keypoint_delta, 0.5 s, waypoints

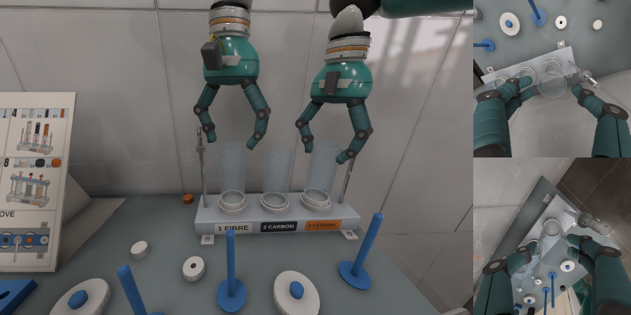R 171 114 305, 0 100 -2, 70 -1 -72, 44, tips 0 -30 145, 12 30 146, -12 31 147. L -9 85 295, 1 100 -1, -95 1 32, 61, tips 0 40 145, 12 -39 147, -12 -38 146. Base. Camera 1077, 0 39 92, 100 0 0

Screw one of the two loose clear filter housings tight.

R500500500510500490490501510t500516495i500487497m500485497 L500509499496499504504500501t500500500m500500500
